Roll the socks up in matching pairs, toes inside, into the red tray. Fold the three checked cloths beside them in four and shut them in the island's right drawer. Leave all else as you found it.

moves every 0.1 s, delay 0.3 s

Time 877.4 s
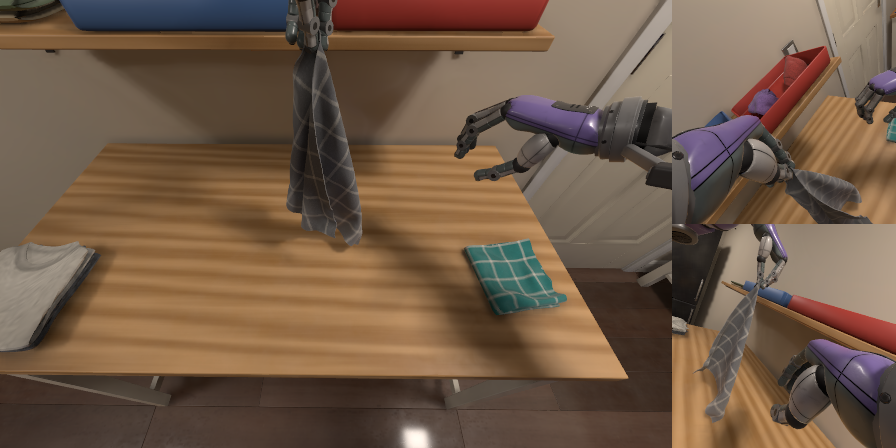C552 R550567331455587520447456573029t515526624i521569625m504571626r488570621e625539242 L494528338500600500457500410000t515455625i523446627m502453625r487453622e419513295 E500552

R489509495491509512500
R490509495491509512500
R489509496490509512500
R488509495490510512500
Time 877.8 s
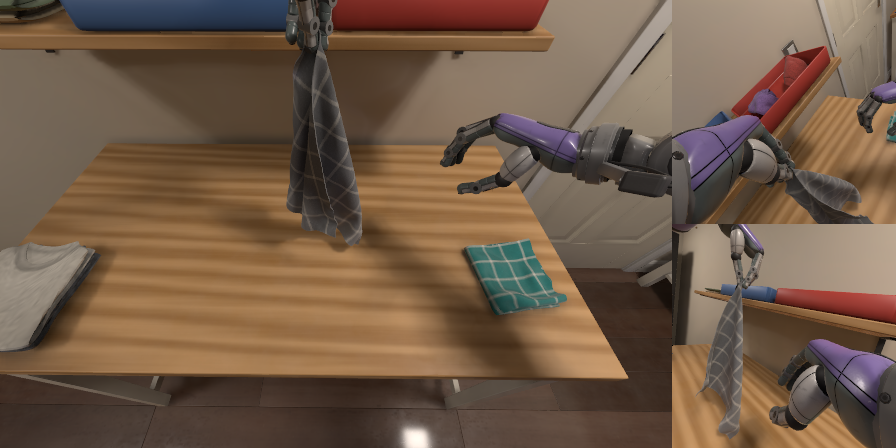C552 R545570328443581515466460585031t515524624i521570625m504570625r488570621e625539241 L494528338500600500457500410000t515455625i523446627m502453625r487453622e419513295 E500552

R488510495490510512500
R489509495491509512500
R489508495491509512500
R489508495490509512500
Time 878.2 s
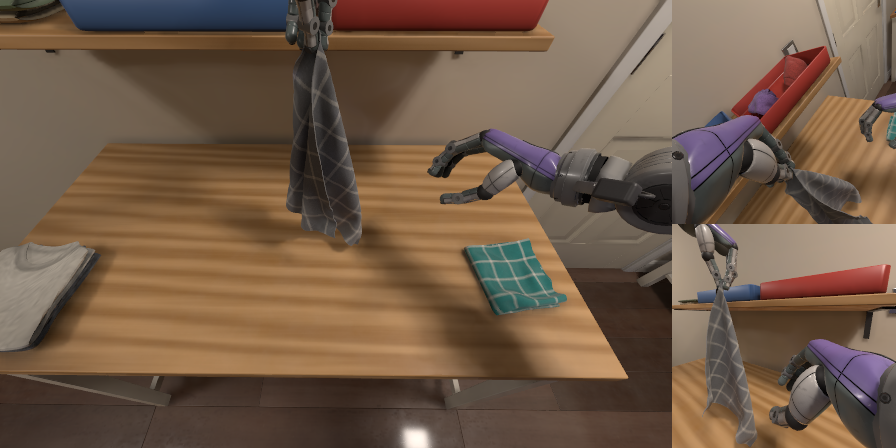C552 R540574326432572513484468593031t515524624i521570625m504570625r488570621e625542241 L494528338500600500457500410000t515455625i523446627m502453625r487453622e419513295 E500552

R488509495490510512500
R489509495490509511500e496519497
R489510494490509512500e495521496
R488509494491509512500e493525495
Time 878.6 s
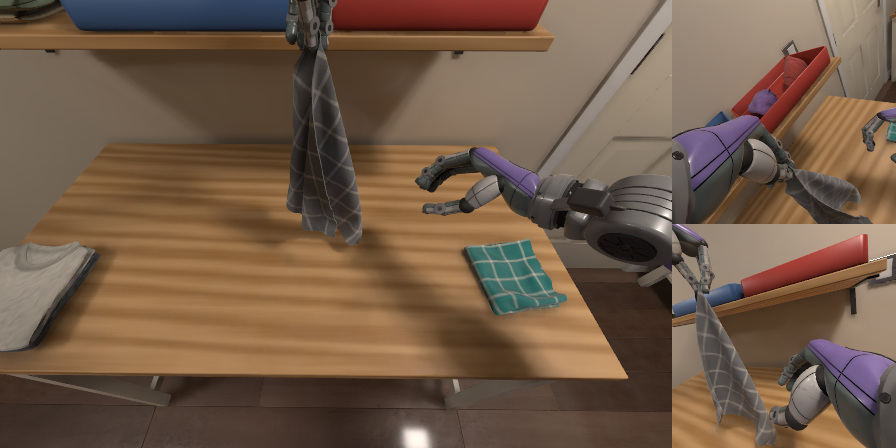C552 R535577324422561513501480598031t515524624i521570625m504570625r488570621e623548240 L494528338500600500457500410000t515455625i523446627m502453625r487453622e419513295 E500552

R488510495491510512500e490530493
R488509495491510512500
R488509494490510512500
R488509494490509512500
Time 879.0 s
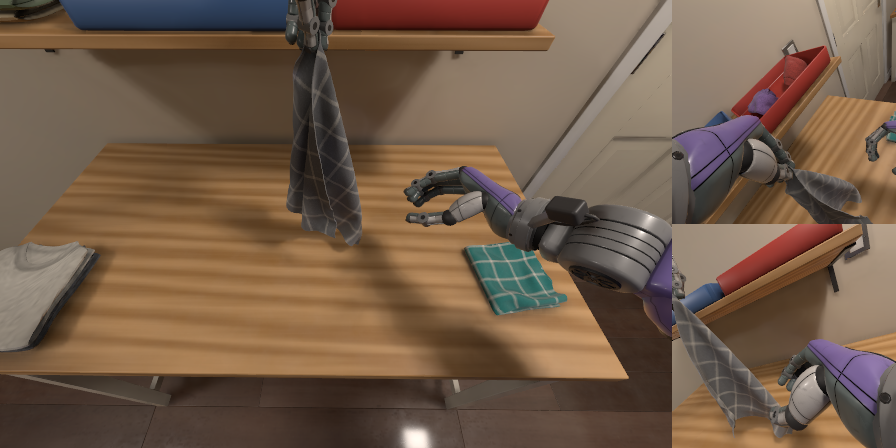C552 R529580322415549517517495598031t515524624i521570625m504570625r488570621e620558238 L494528338500600500457500410000t515455625i523446627m502453625r487453622e419513295 E500552

R488509494491509512500
R488510494490509512500
R488509494490510512500
R487509494490509512500
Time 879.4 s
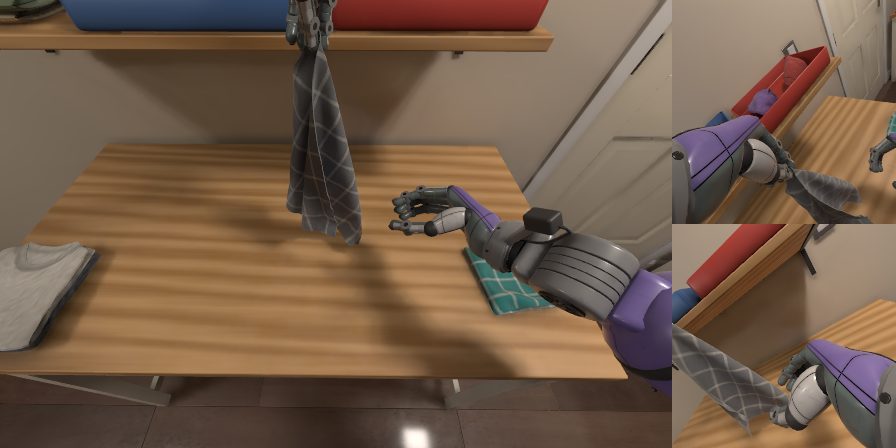C552 R524584320410536523529513595031t515524624i521570625m504570625r488570621e614571234 L494529338500600500457500410000t515455625i523446627m502453625r487453622e419513295 E500552

R487510494491509511500
R487510493491509511500
R487509493491509512500
R487508495491509511500e474522489
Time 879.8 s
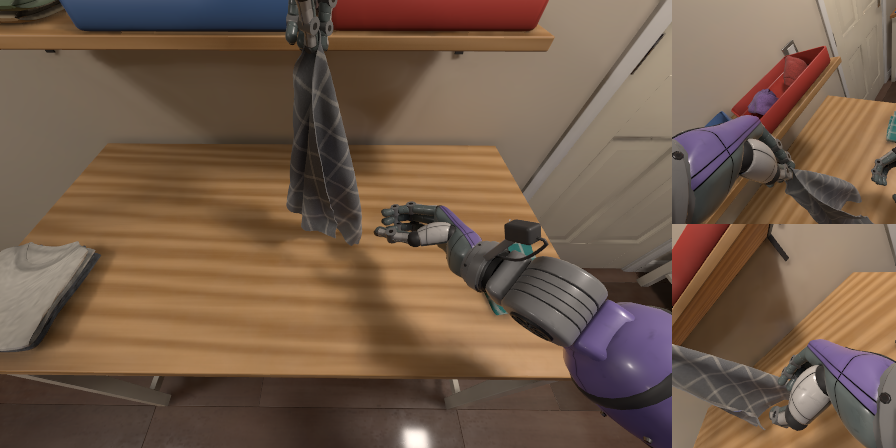C552 R519587318408524531538532587031t515524624i521570625m504570625r488570621e605584228 L494528338500600500457500410000t515455625i523446627m502453625r487453622e419513295 E500552

R484507500494506507500
R482505505
R481503509
R481502509
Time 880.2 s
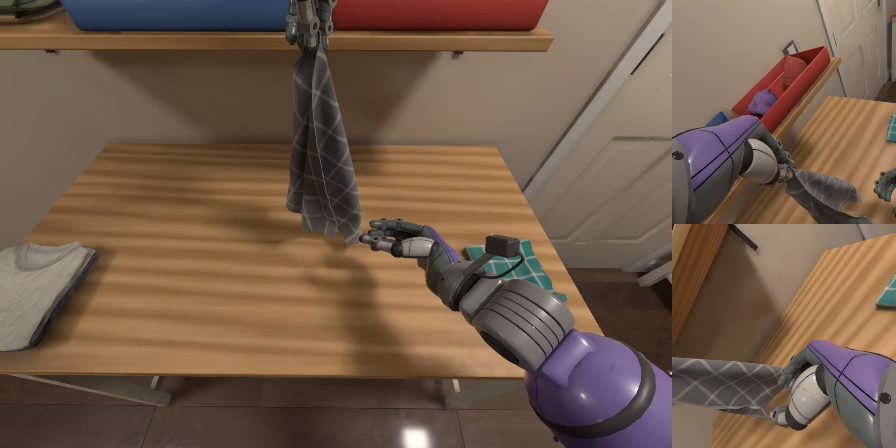C552 R514590316410514540542548577031t515524624i521570625m504570625r488570621e593593224 L494528338500600500457500410000t515455625i523446627m502453625r487453622e419513295 E500552

R481502508
R482503508
R482503509
R483503508
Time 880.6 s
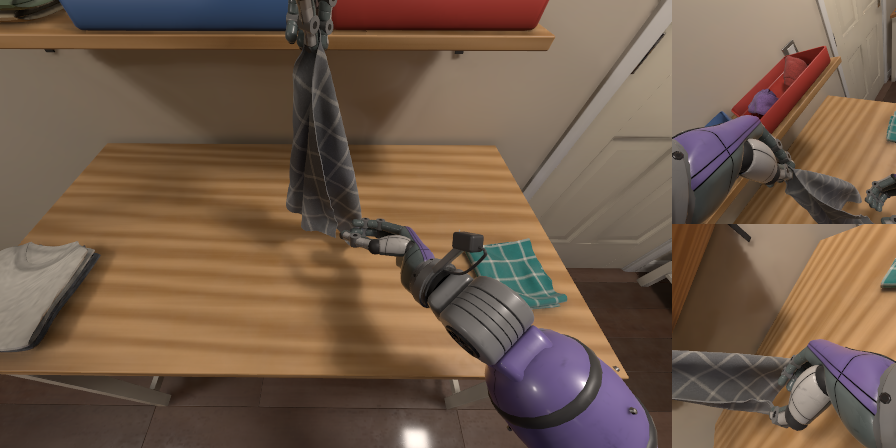C552 R506591319410514541542549576031t515524624i521570625m504570625r488570621e585599228 L494528338500600500457500410000t515455625i523446627m502453625r487453622e419513295 E500552

R489502505
hold
hold
hold
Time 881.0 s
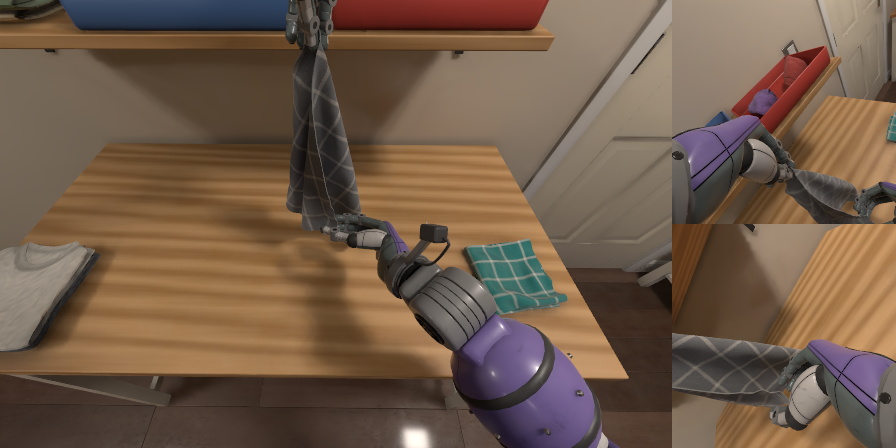C552 R499593322410514541542549576031t515524624i521570625m504570625r488570621e577602231 L494528338500600500457500410000t515455625i523446627m502453625r487453622e419513295 E500552

hold
hold
hold
hold
hold
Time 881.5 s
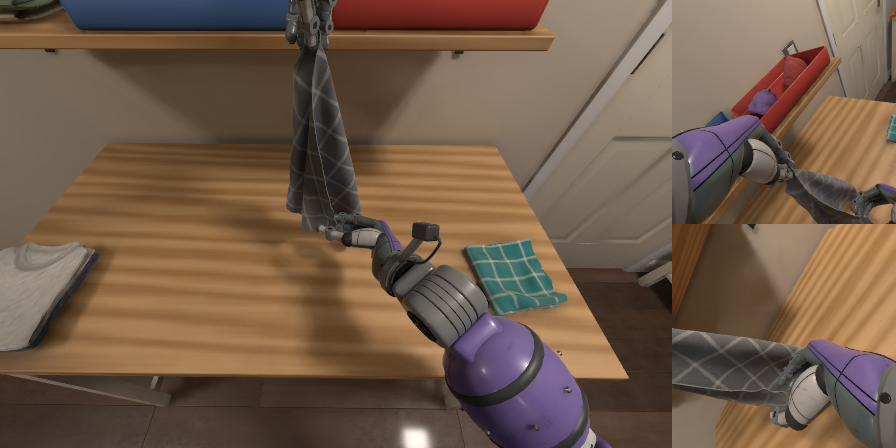C552 R498593323410514541542549576031t515524624i521570625m504570625r488570621e577602232 L494528338500600500457500410000t515455625i523446627m502453625r487453622e419513295 E500552

hold
hold
hold
hold
hold
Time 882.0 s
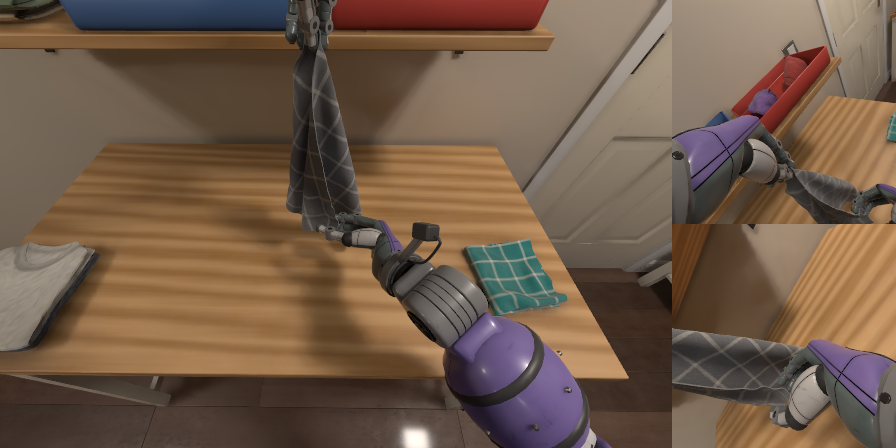C552 R498593322410514541542549576031t515524624i521570625m504570625r488570621e577602232 L494528338500600500457500410000t515455625i523446627m502453625r487453622e419513295 E500552

hold
hold
hold
hold
hold
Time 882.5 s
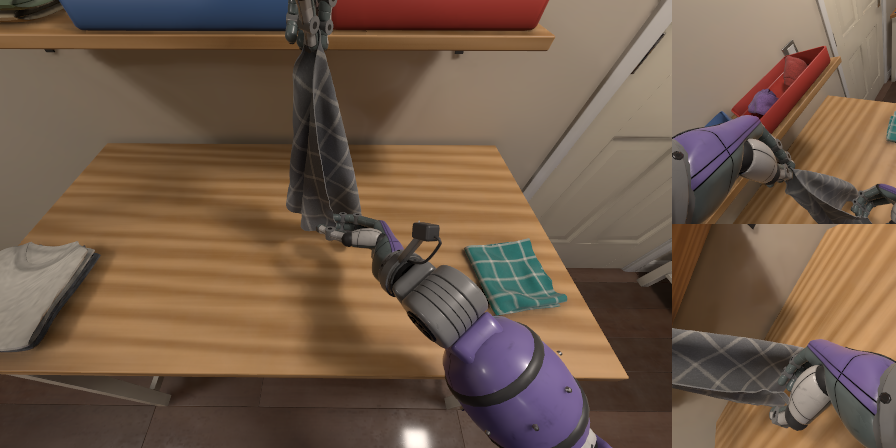C552 R498593323410514541542549576031t515524624i521570625m504570625r488570621e577602232 L494528338500600500457500410000t515455625i523446627m502453625r487453622e419513295 E500552

hold
hold
hold
hold
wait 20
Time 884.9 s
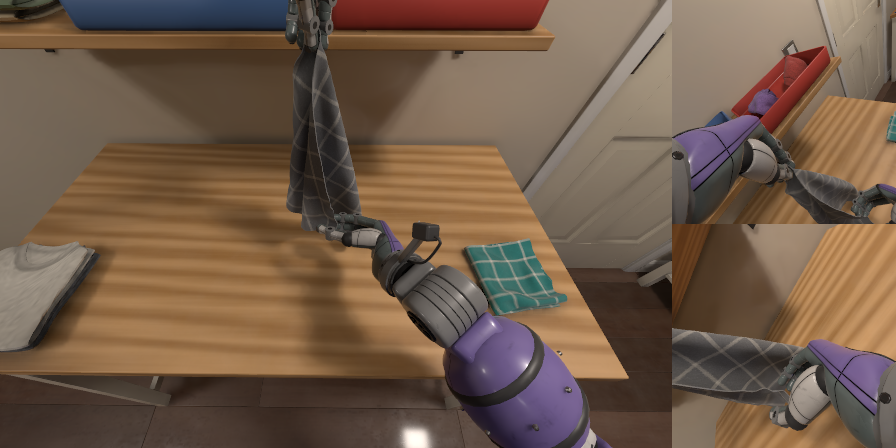C552 R498593323410514541542549576031t515524624i521570625m504570625r488570621e577602232 L494528338500600500457500410000t515455625i523446627m502453625r487453622e419513295 E500552

hold
hold
hold
hold
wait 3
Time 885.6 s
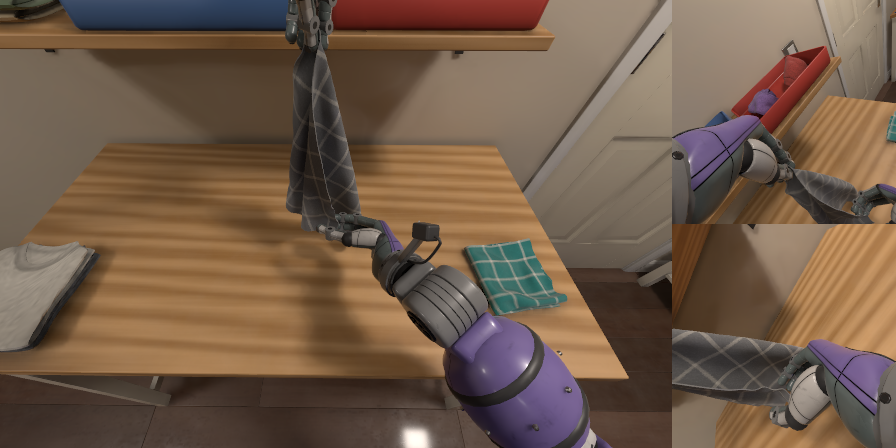C552 R498593323410514541542549576031t515524624i521570625m504570625r488570621e577602232 L494528338500600500457500410000t515455625i523446627m502453625r487453622e419513295 E500552

hold
hold
hold
hold
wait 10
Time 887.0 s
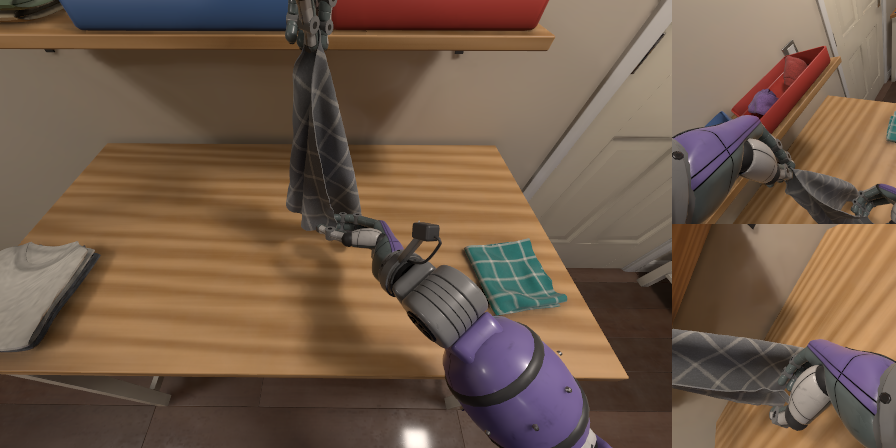C552 R498593323410514541542549576031t515524624i521570625m504570625r488570621e577602232 L494528338500600500457500410000t515455625i523446627m502453625r487453622e419513295 E500552

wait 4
Rt500503500i500497500m500496500r500497500
Rt500504500i500495500m500495500r500496500
Rt500504500i500495500m500495500r500496500
Rt500504500i500495500m500495500r500496500
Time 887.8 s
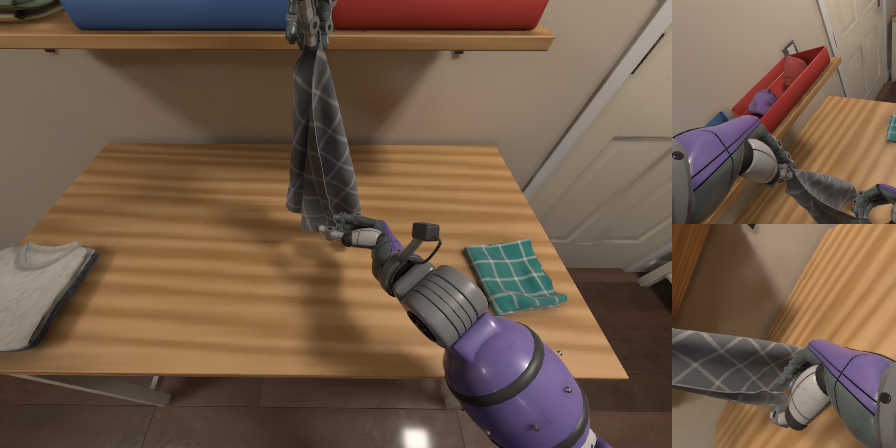C552 R498593323410514541542549576030t515525624i521569625m504569625r488569621e577602232 L494528338500600500457500410000t515455625i523446627m502453625r487453622e419513295 E500552

Rt500504500i500495500m500495500r500496500
Rt500504500i500495500m500495500r500496500
Rt500504500i500495500m500494500r500496500
Rt499504500i500495500m500494500r500496500
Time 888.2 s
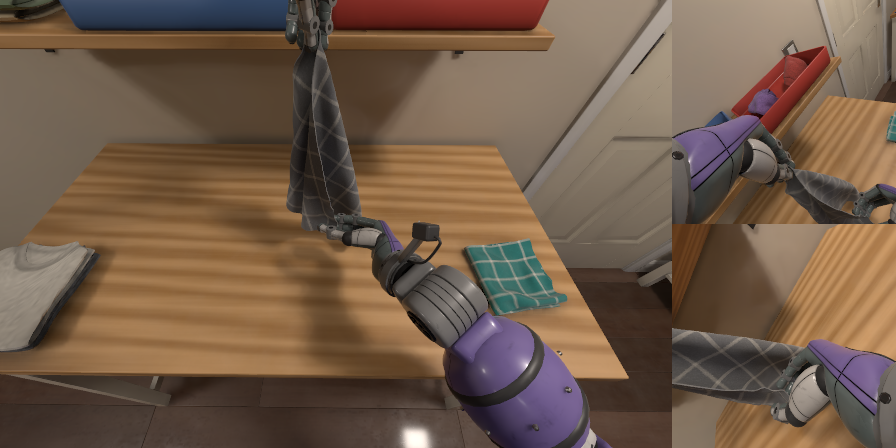C552 R498593323410514541542549576017t515530624i521562625m504562626r488564621e577602232 L494528338500600500457500410000t515455625i523446627m502453625r487453622e419513295 E500552

Rt499504500i500494500m500494500r500496500
Rt500504500i500494500m500494500r500496500
Rt500504500i500494500m500494500r500496500
Rt500504500i500494499m500494499r500496500
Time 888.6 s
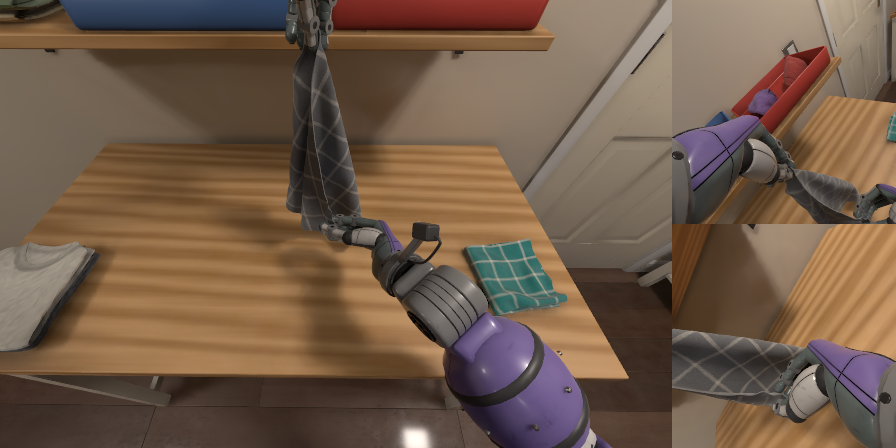C552 R498593323410514541542549576006t515535624i521556626m504555626r488559621e577602232 L494528338500600500457500410000t515455625i523446627m502453625r487453622e419513295 E500552

Rt500505500i500494498m500495499r500495500
Rt500507499r500495500
Rt501510497i499493498m500496498r500493500
Rt502521492i498487495m501492496
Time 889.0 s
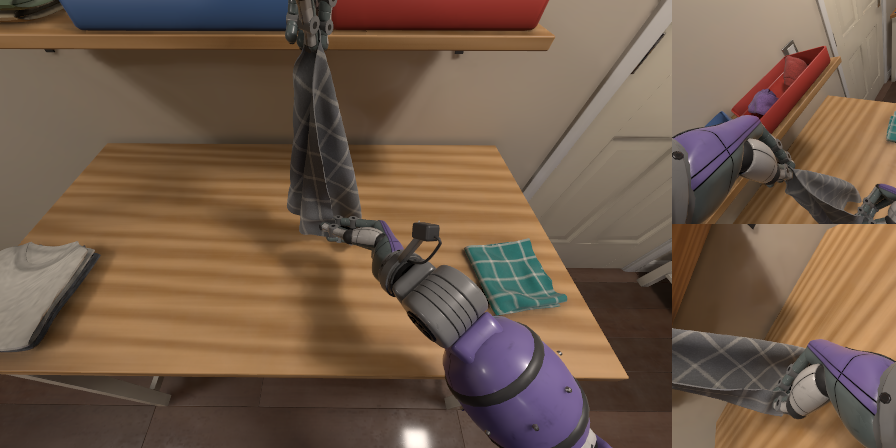C552 R498593323410514541542549576000t515536625i522551626m504550626r488554622e577602232 L494528338500600500457500410000t515455625i523446627m502453625r487453622e419513295 E500552

Rt503531486i497481492m501490494
Rt504532485m501490494
Ri497482491m501489494
hold
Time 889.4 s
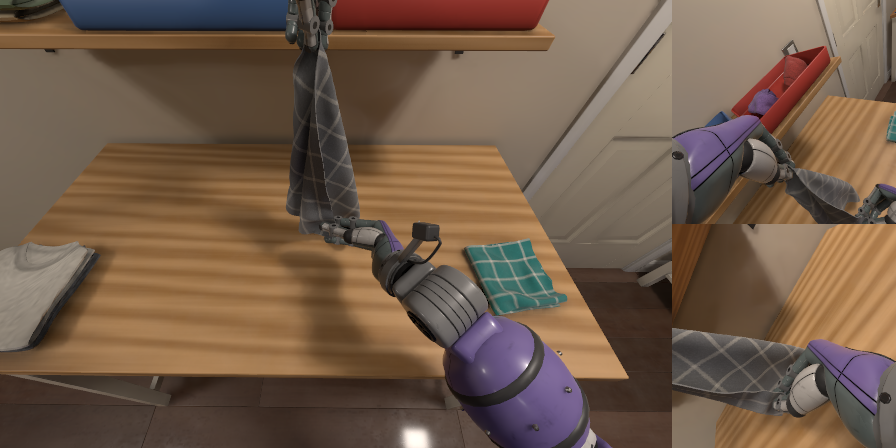C552 R498593323410514541542549576000t515537625i522549625m504549626r488547622e577602232 L494528338500600500457500410000t515455625i523446627m502453625r487453622e419513295 E500552

hold
hold
hold
Rt503530486
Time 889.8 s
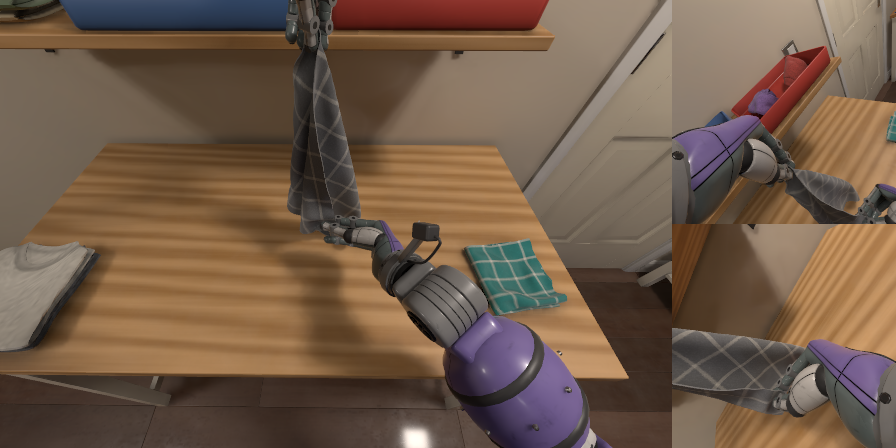C552 R498593323410514541542549576000t516538625i522550626m502546625r488546621e577602232 L494528338500600500457500410000t515455625i523446627m502453625r487453622e419513295 E500552

hold
hold
hold
hold
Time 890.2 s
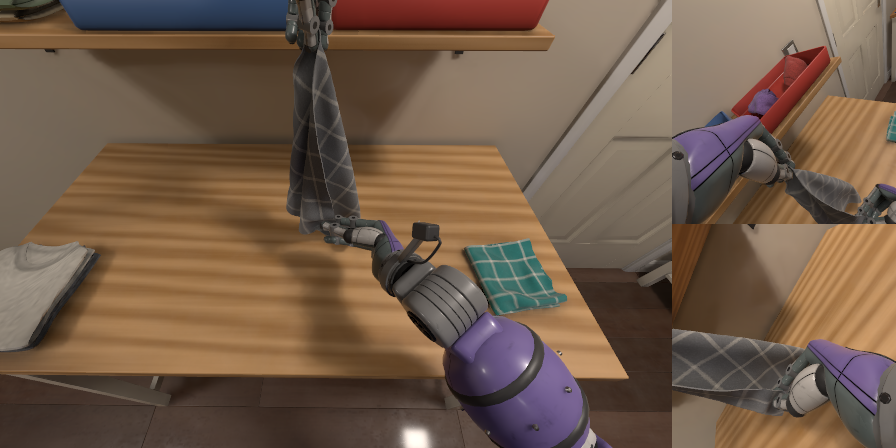C552 R498593323410514541542549576000t516538625i523550626m502546625r488546621e577602232 L494528338500600500457500410000t515455625i523446627m502453625r487453622e419513295 E500552

hold
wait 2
R500499500500499499500
R505496503501496495500e514492515 L498502500
R509493506501493489500e524486525 L495504501500499500500
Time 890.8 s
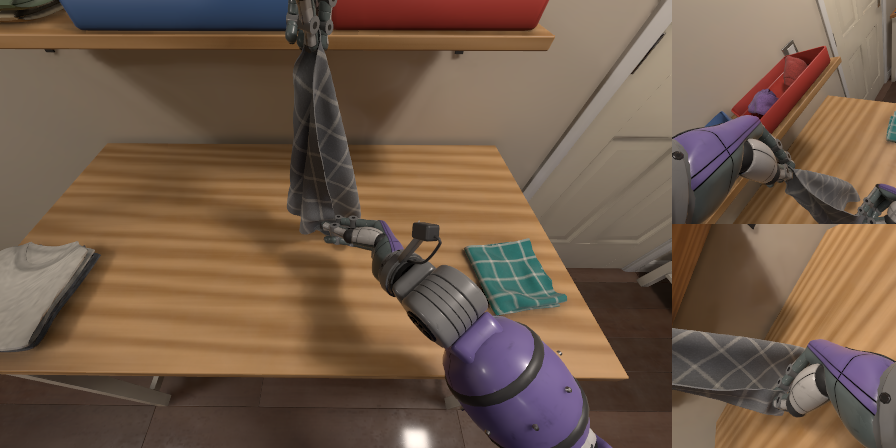C552 R498593323410514541542549576000t516538625i523550626m502546625r488546621e577602232 L494528338500600500457500410000t515455625i523446627m502453625r487453622e419513295 E500552

R512493508502492486500m502493496e526482529 L494505503500498500500
R512492509502491486500 L494505503500498500500
R512492508502491486500 L494505502500498500500
R512491508502491485500 L494505501500498500500
